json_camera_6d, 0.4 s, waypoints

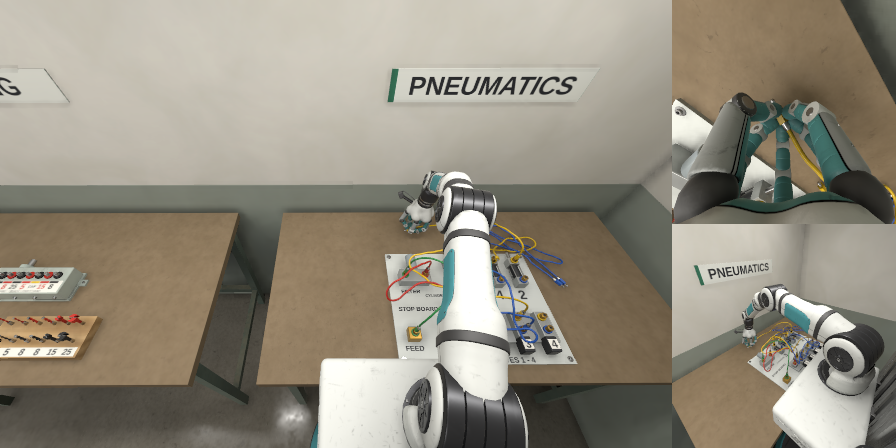R 312 15 1150, -12 62 77, 99 16 2, 12, tips 0 -17 144, 10 -5 146, 8 8 145, -9 10 145, -13 -5 146. Base. Camera 933, 0 -64 -77
{"arm": {"position": [0.312, 0.015, 1.150], "rotation": [0.114, -0.764, 0.635, 0.986, 0.163, 0.020], "gripper": 0.012, "thumb": [0.000, -0.017, 0.144], "index": [0.010, -0.005, 0.146], "middle": [0.008, 0.008, 0.145], "ring": [-0.009, 0.010, 0.145], "little": [-0.013, -0.005, 0.146]}, "base": [0.000, 0.000, 0.000]}

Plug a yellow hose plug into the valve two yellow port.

{"arm": {"position": [0.311, 0.006, 1.139], "rotation": [0.114, -0.764, 0.635, 0.986, 0.163, 0.020], "gripper": 0.017, "thumb": [0.000, 0.004, 0.129], "index": [-0.025, 0.008, 0.114], "middle": [-0.014, -0.020, 0.115], "ring": [0.013, -0.018, 0.116], "little": [0.021, 0.007, 0.116]}, "base": [0.000, 0.000, 0.000]}
